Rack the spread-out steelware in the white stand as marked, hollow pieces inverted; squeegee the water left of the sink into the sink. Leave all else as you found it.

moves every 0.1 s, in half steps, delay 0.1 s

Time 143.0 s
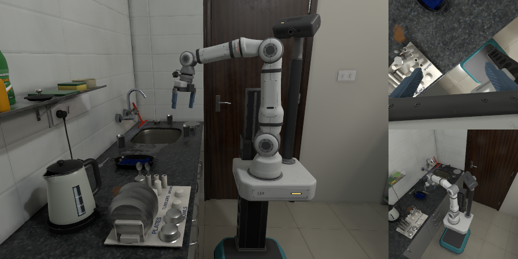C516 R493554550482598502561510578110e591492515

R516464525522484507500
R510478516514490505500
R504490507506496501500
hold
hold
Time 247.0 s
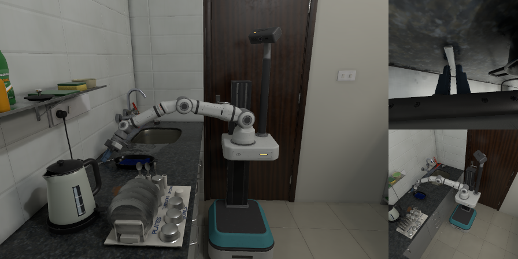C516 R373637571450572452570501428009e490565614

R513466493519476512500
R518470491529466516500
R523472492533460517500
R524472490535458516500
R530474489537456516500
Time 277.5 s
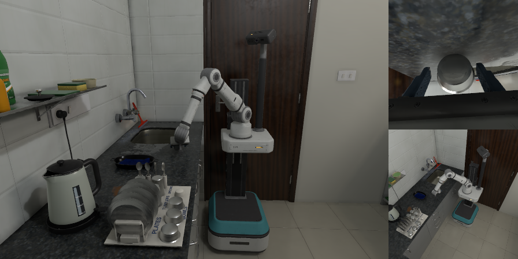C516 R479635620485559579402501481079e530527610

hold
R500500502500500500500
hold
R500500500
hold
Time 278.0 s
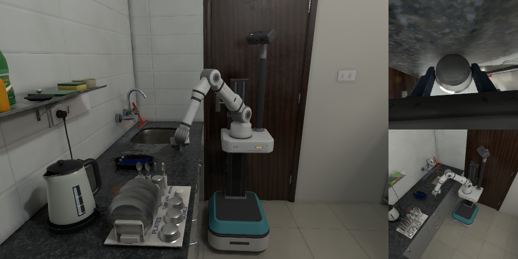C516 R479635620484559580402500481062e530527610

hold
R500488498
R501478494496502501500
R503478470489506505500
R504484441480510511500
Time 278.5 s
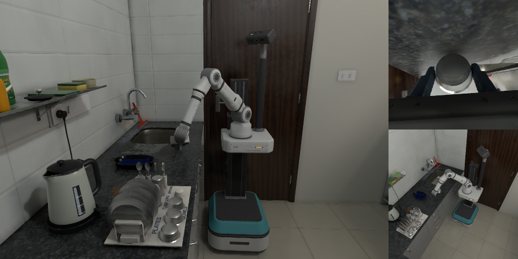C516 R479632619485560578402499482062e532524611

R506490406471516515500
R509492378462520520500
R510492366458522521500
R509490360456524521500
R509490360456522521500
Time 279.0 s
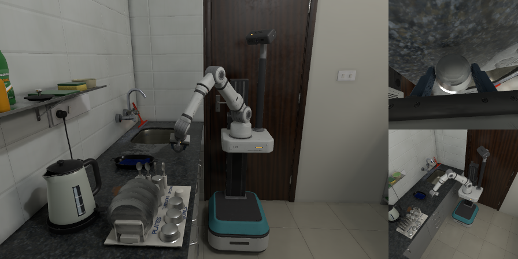C516 R481630590485579559402481501062e538523607

R509490360458522521500
R509488360458522521500
R507488358458522521500
R507488358456522521500
R509488358456522521500
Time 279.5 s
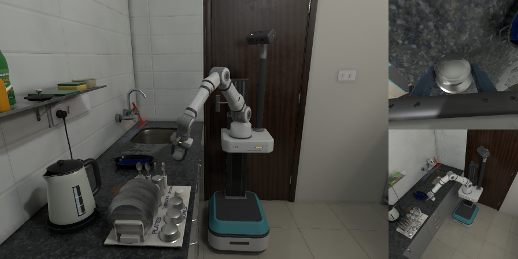C516 R483627552477593529410468531062e544525600

R509490360456522521500
R507490358454522524500
R507492358452524524500
R509494360450526524500
R508496362448526525500
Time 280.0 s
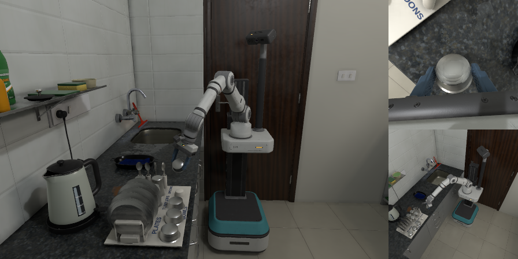C516 R486624515461592497427471562062e549532590

R507500369447526527500
R506506383449524527500
R506510400452522524500
R502510425460520520500
R502510448467516516500
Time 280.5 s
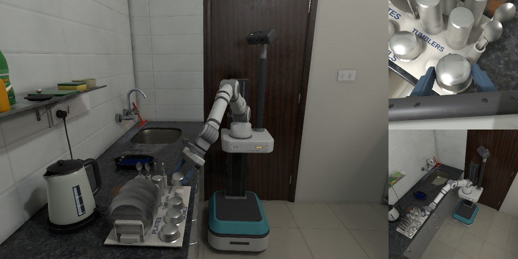C516 R487625484438573472449490586062e555543579

R500508467476510512500
R502504481485506508500
R501504494
hold
hold
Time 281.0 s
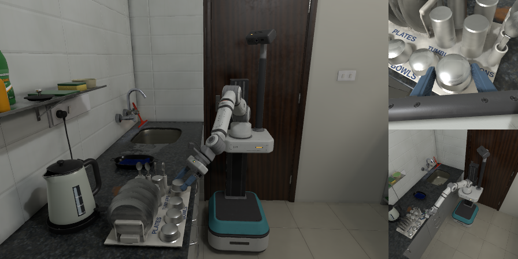C516 R488626478431563466456500590062e556547576

R500498500
R500498500
R500500500
R498506500
R498514500
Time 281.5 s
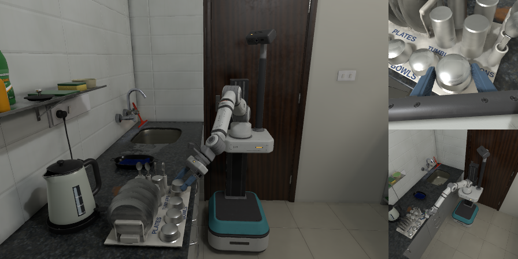C516 R488626478431563466456500590062e556547576

R498528500
R500538500
R500534500
R500520500
R500508500
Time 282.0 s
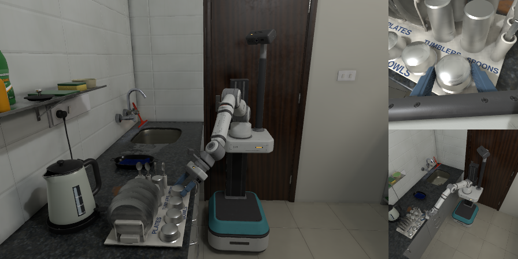C516 R487634478431563466456500590062e555552574

hold
hold
R500500502
hold
R500500500500500500510
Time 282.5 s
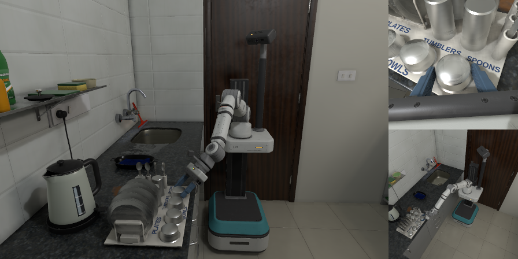C516 R487635478431563466456500590062e555552574

R500500500500500500508
hold
hold
R502498501
R510490506
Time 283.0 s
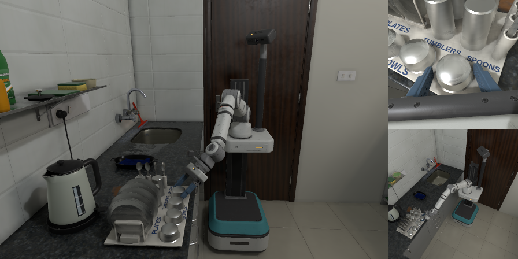C516 R487635478431563466456500590070e555552574

R519480512
R524466523503500497500
R523456536507500494500
R510446559510498491500
R493442582515498486474
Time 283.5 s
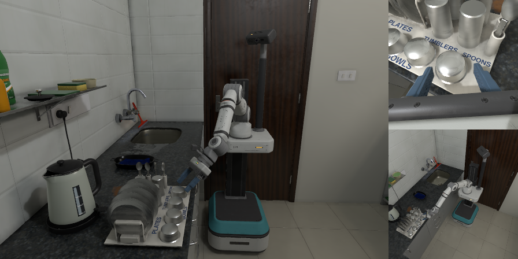C516 R492627484432566468456498590070e558539580

R474444605520498481500
R467450619521498478500
R463460626518498479500
R464466630515498478500
R462474631513500478500
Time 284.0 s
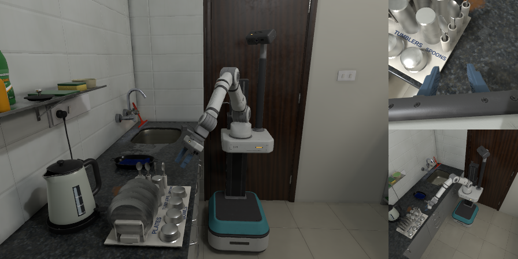C516 R485614513446581478452492588044e554519600

R462480631509502479500
R460486633505504480500
R460488633504504481500
R460490631502506481500
R462494631498508484500
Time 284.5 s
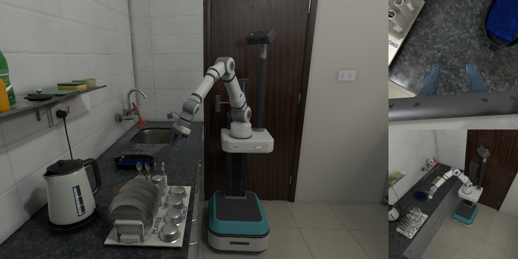C516 R475610548462591483453496588044e550508620

R462498631497510486500
R462498631497510486500
R459500629495512489500
R459502627494514491500
R459502629492514494500
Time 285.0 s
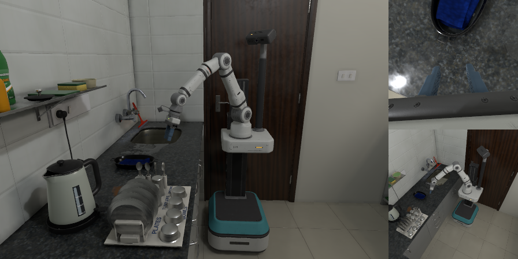C516 R464609583471594482461506592044e547503637

R461502621491514496500
R475502576
R492502527500504498500
hold
hold
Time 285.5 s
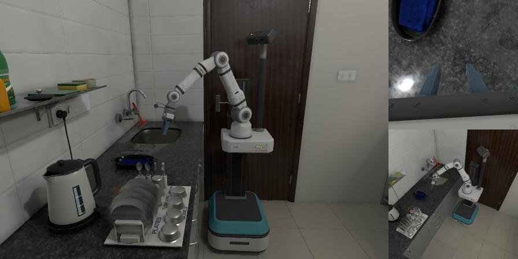C516 R458610603473594479469512594044e545503644

R482502552496506501500
R465504603492512502500
R456506632488516503500
R458506630488518503500
R457508628491518504500
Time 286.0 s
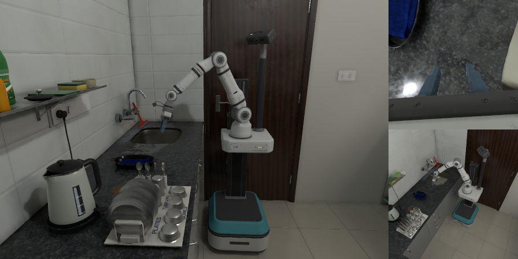C516 R451611624470592476478518596044e542503653

R455508628491518506500
R456508630492518508500
R456506630493516512500
R455506628495516514500
R456508630497516513500
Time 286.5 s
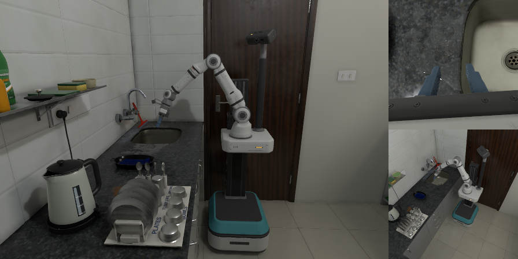C516 R439612659459587473491525596044e536506667

R454508631497516515500
R454506631500514516500
R454504631503514520500
R454504631503514520500
R454504631505512519500
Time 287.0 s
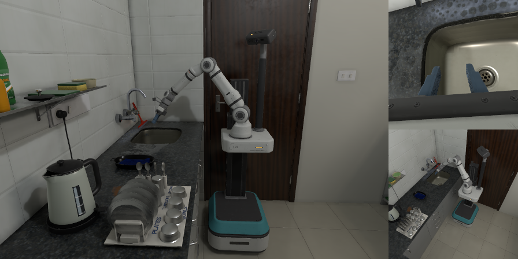C516 R426614694443579479500526597044e529513682

R454504631507510521500
R454502631510510522500
R454502633512512524500
R454500633514512523500
R454498633516510523500
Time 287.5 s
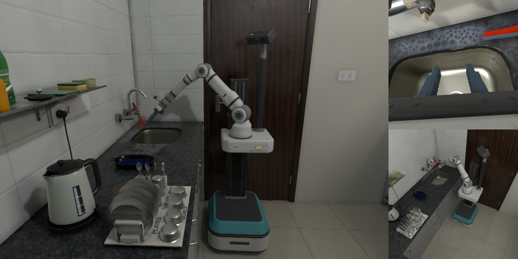C516 R414615730427568491505519598044e523525698

R454496633518510524500
R455494628520510524500
R459492611520508522500
R467492591517506519500
R478494561514504513500
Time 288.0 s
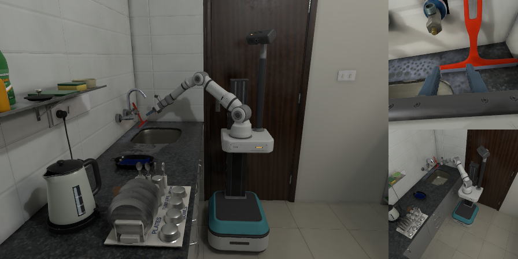C516 R402614763415552507511504599044e518540711

R486494534508504508500
R493494512
hold
hold
hold
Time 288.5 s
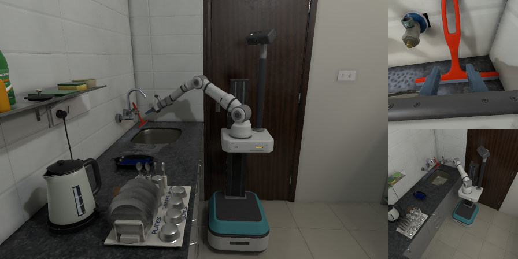C516 R400613770412547511513500599044e517543713

hold
R498500499
hold
R500500498
hold
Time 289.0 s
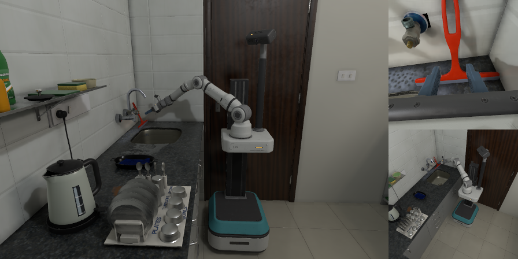C516 R400613769412547511513500599044e517543713

R500498498
R496500499
R484508504
R469520510
R451530512
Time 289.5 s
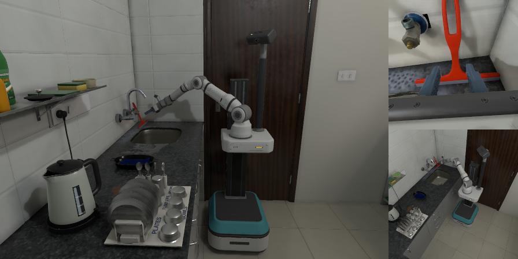C516 R398614770412547511513500599044e515547714

R439534511
R442530508
R452524507
R468514504
R480510501
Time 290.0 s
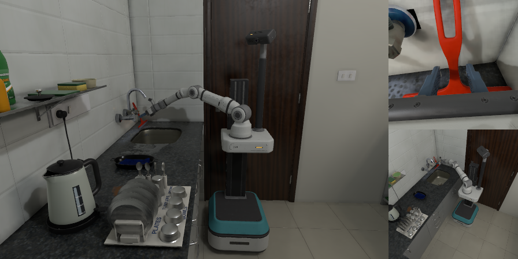C516 R384622772412547511513500599044e507566716

hold
R498500500
hold
R500500500502500500464
hold
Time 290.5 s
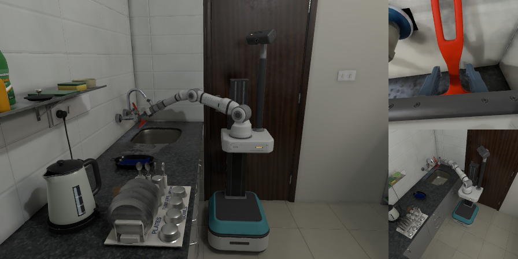C516 R382623772412547511513500599044e507568716

hold
hold
hold
hold
hold
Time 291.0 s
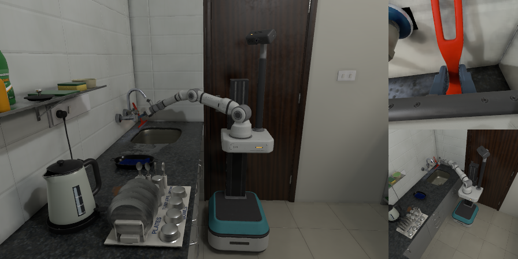C516 R382623772412547511513499599018e507568715

hold
hold
hold
hold
hold
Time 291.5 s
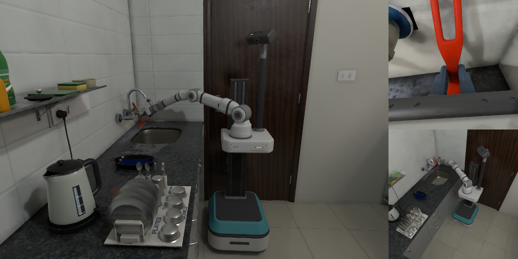C516 R382623772413547511513499599018e507568715

R500498502
hold
hold
R500500500
hold
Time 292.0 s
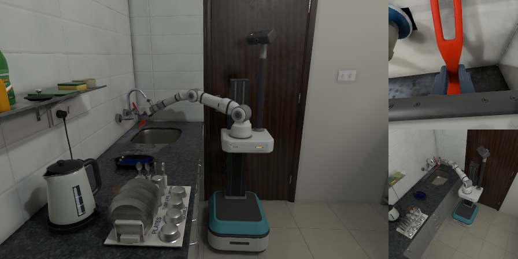C516 R382623773413547511513499599018e507568716

R502498500
R509490496
R518480491498500500500
R531468484496500499500
R545462481491502498500
